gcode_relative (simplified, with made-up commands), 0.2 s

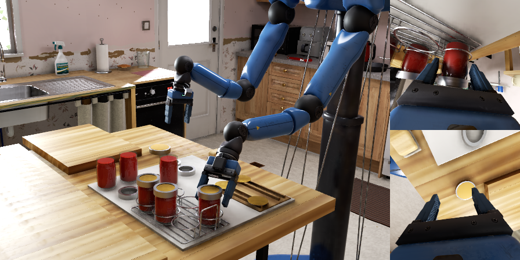R 578 -218 144, 12 0 -99, 99 3 12, 77. L 757 352 80, 61 40 -68, -56 83 0, 74. Base. Camera 1396 1382 669, -47 -83 -30, -87 49 1

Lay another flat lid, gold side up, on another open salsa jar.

T1 G91 G1 X-5.1 Y35.3 Z-5.2 A-1.7 B1.1 C15.1 S72.3
T2 G91 G1 X-15.8 Y-10.7 Z22.6 A0.0 B0.0 C-3.6 S73.9
